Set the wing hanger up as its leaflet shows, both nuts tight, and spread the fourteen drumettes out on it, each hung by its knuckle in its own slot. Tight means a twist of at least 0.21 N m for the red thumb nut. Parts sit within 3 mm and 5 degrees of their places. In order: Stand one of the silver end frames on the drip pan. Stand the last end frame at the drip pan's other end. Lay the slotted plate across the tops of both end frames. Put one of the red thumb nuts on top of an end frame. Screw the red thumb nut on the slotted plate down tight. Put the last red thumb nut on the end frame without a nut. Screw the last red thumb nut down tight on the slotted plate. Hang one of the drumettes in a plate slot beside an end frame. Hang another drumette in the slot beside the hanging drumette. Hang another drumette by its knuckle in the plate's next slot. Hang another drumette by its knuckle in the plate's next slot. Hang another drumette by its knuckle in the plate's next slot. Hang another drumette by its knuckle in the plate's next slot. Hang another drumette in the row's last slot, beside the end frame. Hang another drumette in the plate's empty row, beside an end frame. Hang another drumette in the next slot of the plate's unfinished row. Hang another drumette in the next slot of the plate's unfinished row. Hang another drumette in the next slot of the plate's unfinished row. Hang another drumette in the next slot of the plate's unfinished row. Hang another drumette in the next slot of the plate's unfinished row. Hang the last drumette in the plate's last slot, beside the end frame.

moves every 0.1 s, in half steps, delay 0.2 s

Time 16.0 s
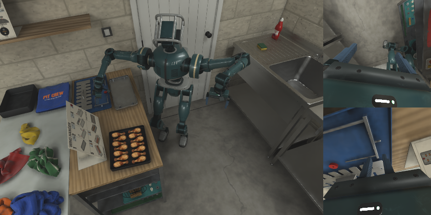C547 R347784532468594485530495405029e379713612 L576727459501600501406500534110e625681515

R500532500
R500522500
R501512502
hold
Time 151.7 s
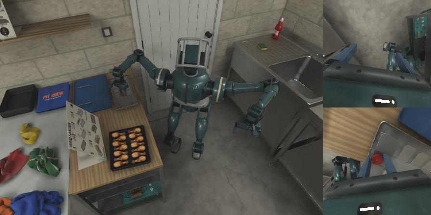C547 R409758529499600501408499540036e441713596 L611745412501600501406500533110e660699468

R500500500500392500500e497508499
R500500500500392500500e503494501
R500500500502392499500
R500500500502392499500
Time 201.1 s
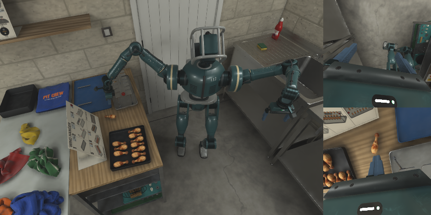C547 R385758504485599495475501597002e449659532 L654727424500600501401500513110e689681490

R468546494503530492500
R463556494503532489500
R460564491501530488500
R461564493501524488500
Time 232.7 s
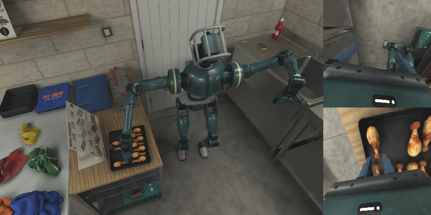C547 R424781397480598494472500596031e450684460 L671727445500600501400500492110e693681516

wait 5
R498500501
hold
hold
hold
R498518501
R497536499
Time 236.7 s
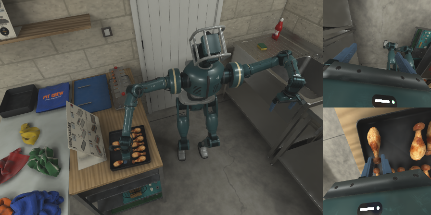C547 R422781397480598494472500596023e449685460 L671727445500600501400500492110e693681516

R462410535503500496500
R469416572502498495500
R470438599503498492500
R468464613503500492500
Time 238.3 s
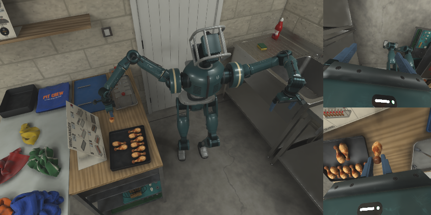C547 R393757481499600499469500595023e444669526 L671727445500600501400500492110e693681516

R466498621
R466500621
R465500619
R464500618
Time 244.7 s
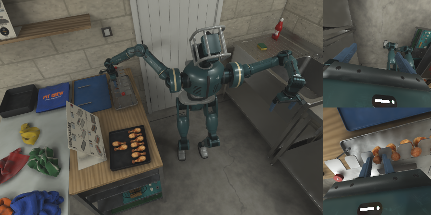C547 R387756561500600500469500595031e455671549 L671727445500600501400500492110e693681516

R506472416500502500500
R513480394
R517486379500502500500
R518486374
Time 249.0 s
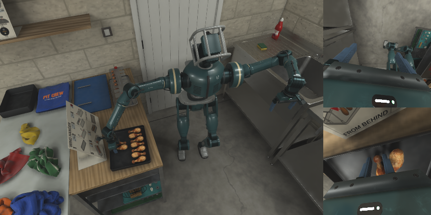C547 R402793422500600500481500598031e443692466 L671727445500600501400500492110e693681516

R500500500500500500509
R500500500500500500497
hold
R500500500500500500497
hold
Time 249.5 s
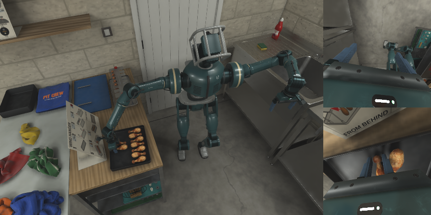C547 R402793422500600500481500598025e443692466 L671727445500600501400500492110e693681516

hold
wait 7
R501484502
R503464501
R510444502e511454508
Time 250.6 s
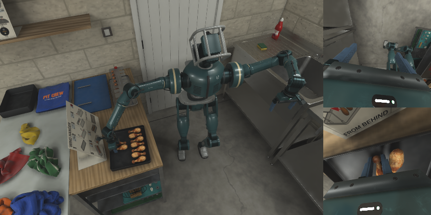C547 R402792422500600500481500598023e443691466 L671727445500600501400500492110e693681516

R518432504e516442510
R530420510e523426518
R533410521e526418529
R515408546500498500500e523420549
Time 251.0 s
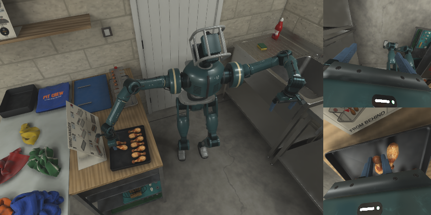C547 R405780423500600500481500598024e446678469 L671727445500600501400500492110e693681516

R491414574502494499500
R475436596502492499500
R467460611502492499500
R466482618502494499500
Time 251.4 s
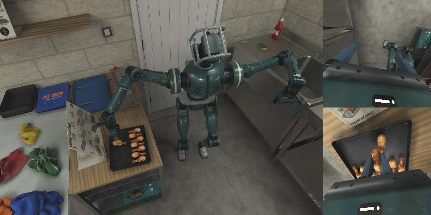C547 R406761434500600499479500598023e450663483 L671727445500600501400500492110e693681516

R466492621502494499500
R466498621500494500500
R466500621500492500500
R466500621502492499500
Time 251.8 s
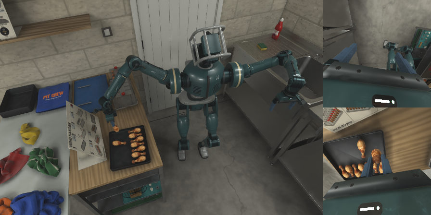C547 R399757460500600500474501597023e449659499 L671727445500600501400500492110e693681516

R466500621503494501500
R465500619501496502500
R465498619
R465498619
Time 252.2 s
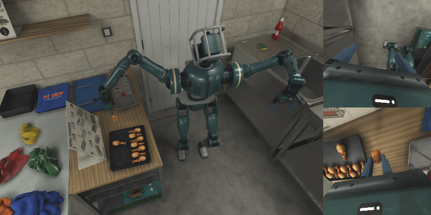C547 R392757486500600500469500595023e448660514 L671727445500600501400500492110e693681516

R465498619
R465498619
R465500617
R468500609
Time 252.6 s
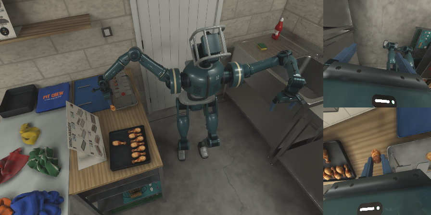C547 R384756511500600499469501595023e448664526 L671727445500600501400500492110e693681516

R472500598
R484498582
R495500570
R503498555
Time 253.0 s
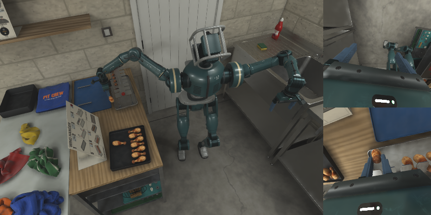C547 R378756534500600499469500595023e446671534 L671727445500600501400500492110e693681516

R504498538
R501498520
R501500506
hold
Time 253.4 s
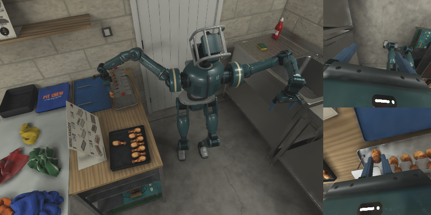C547 R378756544500600500469500595023e447672538 L671727445500600501400500492110e693681516

hold
hold
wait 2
R516500505
R535500511
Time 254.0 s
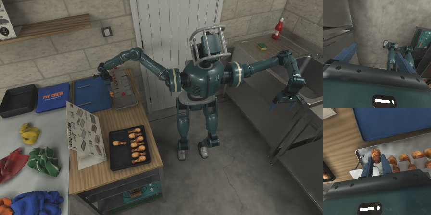C547 R378756545500600500469500595023e448672538 L671727445500600501400500492110e693681516

R549498517
R554500517
R545500513e525470501
R533502508e514476488
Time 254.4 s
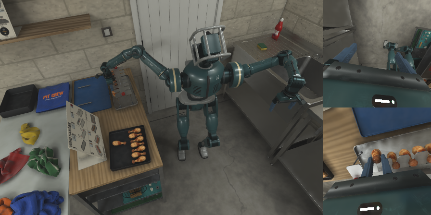C547 R386756547499600500469500595023e454666541 L671727445500600501400500492110e693681516

R518506504e502490490
R507510501
R500508500
R500504500499500498508
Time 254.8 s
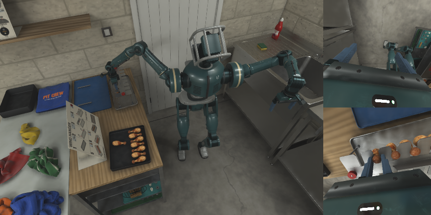C547 R392757549499600500469500595023e456663540 L671727445500600501400500492110e693681516

hold
hold
hold
hold
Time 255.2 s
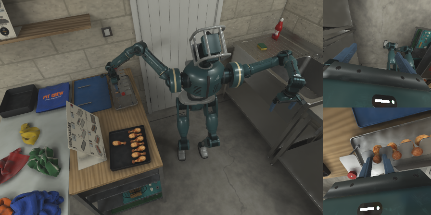C547 R392758549500600500469500595031e455663540 L672727445500600501400500492110e693681516

hold
hold
hold
R494486501
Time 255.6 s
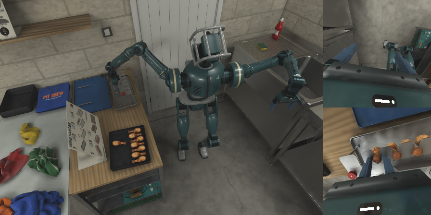C547 R392758549500600500469501595031e455663540 L672727445500600501400500492110e693681516

R489472501e501490484
R487464497e499486476
R490466494e499488480
R494480496
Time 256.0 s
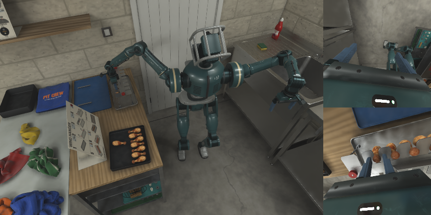C547 R391754549500600500469500595031e455662537 L671727445500600501400500492110e693681516

R497494499
hold
R500500500
hold
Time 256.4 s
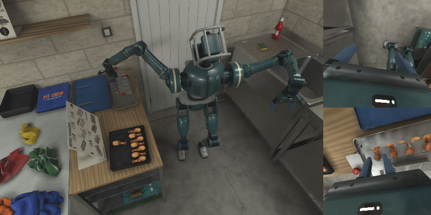C547 R390750548500600500469500595031e455661536 L671727445500600501400500492110e693681516

hold
hold
R503500501
hold
R500500500
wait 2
R500496500 L500496500
R500484500e500482500 L500484500e500484500
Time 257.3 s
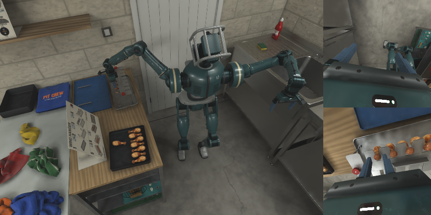C547 R390750548500600500469500595031e455661536 L671727445500600501400500492110e693681516

R500466500e500464500 L500466500e500466500
R500454500e502454499 L500452500e500454500
R500448500e504454498 L500448500e497452499
R500452500e503456501 L500452500e498454501
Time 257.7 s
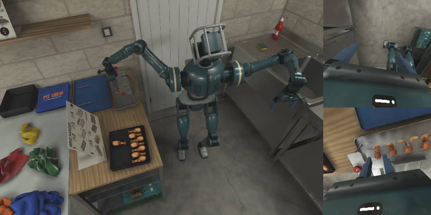C547 R390745548500600500469500595031e456654536 L671722445500600501400500492110e693675516

R500456500e501456502 L500456500e500456500
R500462500e498458501 L500462500e502460499
R500472500e496464500 L500472500e503466501
R500488500
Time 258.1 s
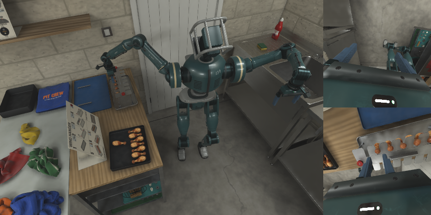C547 R390735548500600500469500595031e456645536 L671711445500600501400500492110e693665516

hold
hold
hold
hold
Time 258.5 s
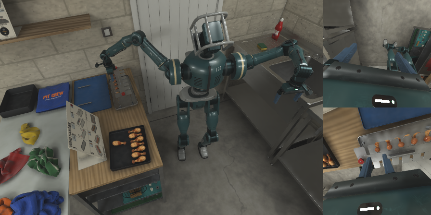C547 R390732548500600500469500595031e455643536 L671709445500600501400500492110e693663516

R503506485
R508514467
R513522446
R515526434500502500500
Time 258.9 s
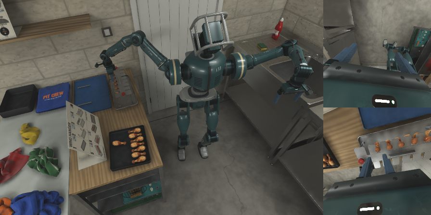C547 R390733546500600500469500595031e455642535 L671709445500600501400500492110e693663516

R519532418500504500500
R521536406500504500500
R525540395500504500500
R524542389500504500500
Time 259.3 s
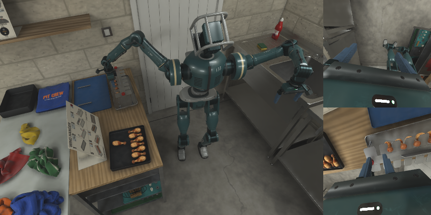C547 R394739531500600500471500596031e454639526 L671709445500600501400500492110e693663516

R525546386500504500500
R526546388500504500500
R527546387500506500500
R527544387
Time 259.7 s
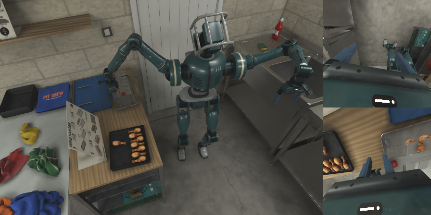C547 R399749507500600500474500596031e450640512 L671709445500600501400500492110e693663516

R527546387498504501500
R526546388498506501500
R526548388500506500500
R525548386500506500500
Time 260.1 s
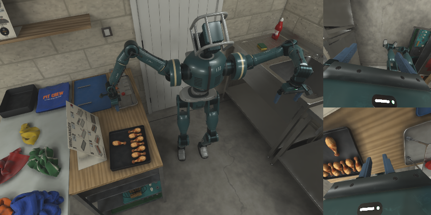C547 R405759483500600500477500597031e447644496 L671709445500600501400500492110e693663516

R524548389498508501500
R525546391498508501500
R525546400500506500500
R521542409499506498500
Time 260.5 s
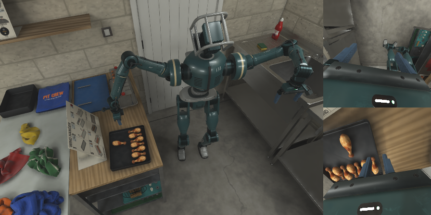C547 R410770459500600501483499599031e445653480 L671709445500600501400500492110e693663516

R517536424497508499500
R515530436498508501500
R511524452
R508518467498502501500
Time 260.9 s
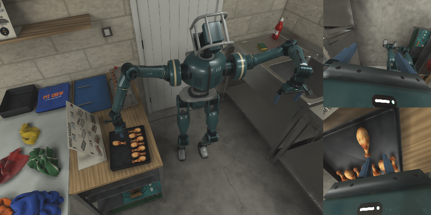C547 R415779441500600501488499599031e446662468 L671709445500600501400500492110e693663516

R503508485
R500502496500502500500
hold
hold
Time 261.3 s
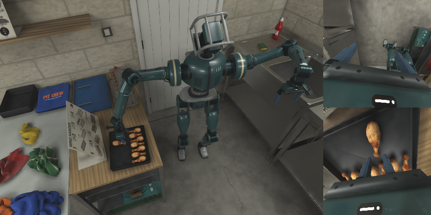C547 R416782435500600500490500600031e447665465 L671709445500600501400500492110e693663516

hold
hold
hold
R500514500500506500500
R500528500500512500500
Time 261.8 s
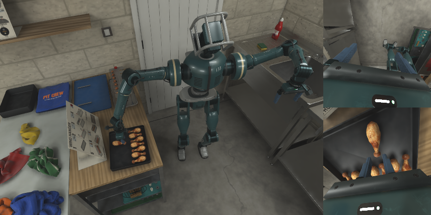C547 R416782435500600501491499600031e447665465 L671709445500600501400500492110e693663516

R500538500500510500500
R499536498498506501500
R500530500
R500520500500502500500
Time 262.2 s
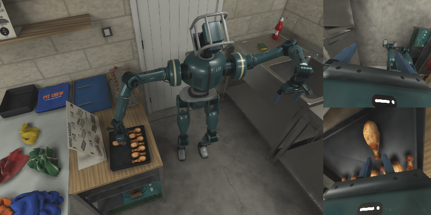C547 R416789435500600500497500600031e446671463 L671709445500600501400500492110e693663516

R500510500
hold
hold
R500500500
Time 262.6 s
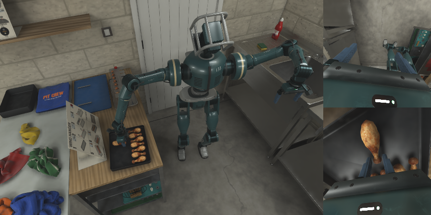C547 R416792435500600500498500600031e446673462 L671709445500600501400500492110e693663516

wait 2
R500500500500500500497
R500500500500500500496
hold
R500500500500500500497
hold
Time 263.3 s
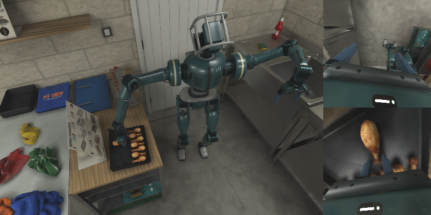C547 R416792435500600500498500600027e446673462 L671709445500600501400500492110e693663516

R500500500500500500497
hold
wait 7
R497482499
R496462500
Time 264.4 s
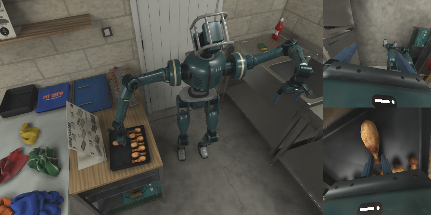C547 R416792435500600500498500600023e446673462 L671709445500600501400500492110e693663516

R488442499
R481430503500500500496
R468416507500498500509
R457408517501496497500
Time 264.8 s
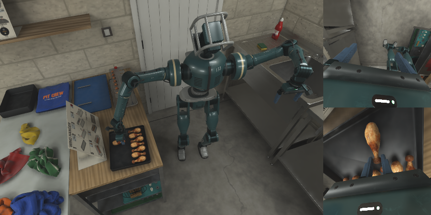C547 R414780435500600500498500600023e447665466 L671709445500600501400500492110e693663516

R458410549503490492500e495452552
R464422584503484489500e492454567
R466446605503480487500e485468575
R464470618502480486500e479488574
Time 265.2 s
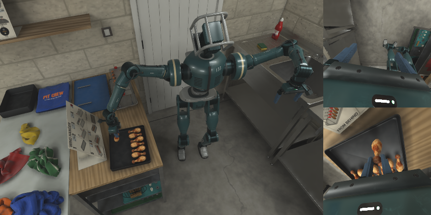C547 R406764442503600501493499600023e446654477 L671709445500600501400500492110e693663516

R460488624503482485500
R460496624504482487500
R462500623503482489500
R462500623503484489500
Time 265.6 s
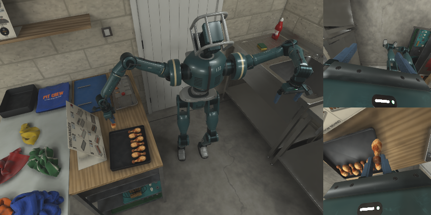C547 R398757467514599503479500598023e441654492 L671709445500600501400500492110e693663516

R460498624503488492500
R460498624
R462498623
R462498623
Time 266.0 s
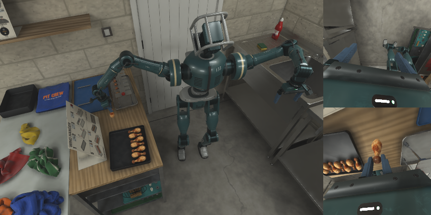C547 R390757494520598506469500595023e437658502 L671709445500600501400500492110e693663516

R463498620
R466500614
R481500595
R500500574
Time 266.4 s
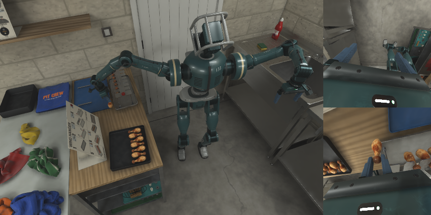C547 R382757520520598506469500595023e434665511 L671709445500600501400500492110e693663516

R526498552
R548498532
R556498521
R556500516
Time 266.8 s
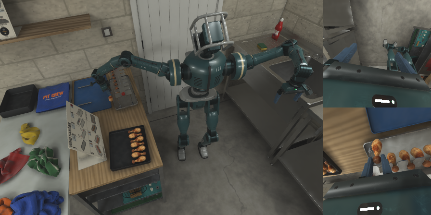C547 R384757534520598507469500595023e436662515 L671709445500600501400500492110e693663516

R546500515
R533500512
R517504507
R504508503500500500500
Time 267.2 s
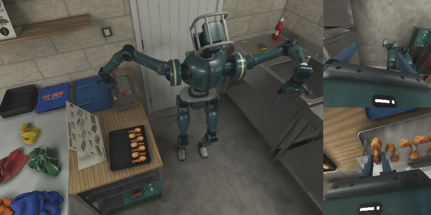C547 R395757537519598507469500595023e440655516 L671709445500600501400500492110e693663516

hold
R498504501500500500514
R498504501500500500508
hold
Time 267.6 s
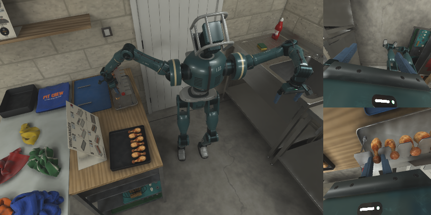C547 R396757538519598507469500595023e440655517 L672709445500600501400500492110e693663516

hold
hold
hold
hold
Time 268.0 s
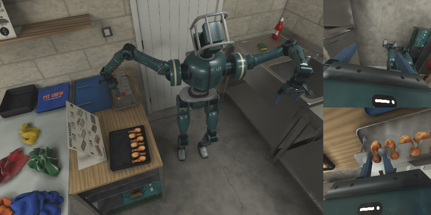C547 R396757538519598507469500595031e440655517 L672709445500600501400500492110e693663516

hold
R496488500
R492472497
R488464495
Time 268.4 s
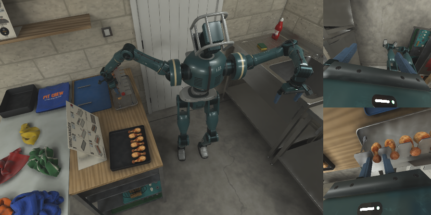C547 R396757538519598507469500595031e440654517 L672709445500600501400500492110e693663516

R490466494
R495480498
R498492501
hold
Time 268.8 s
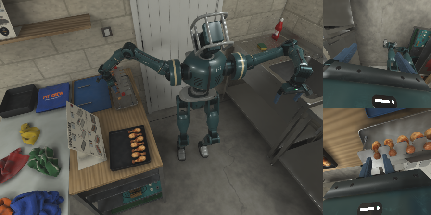C547 R394750537519598507469500595031e441652516 L672709445500600501400500492110e693663516

hold
B501500499
B506501494
B517503485
B530505474
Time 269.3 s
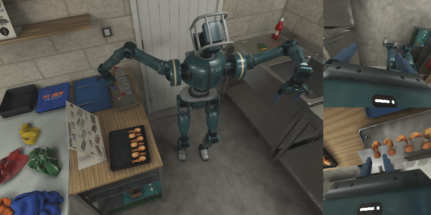C547 R394750537519598507469500595031e442652516 L671709444500600501400500492110e693663514

B542507464
R500500496 B551508456
B558508450
B562508446
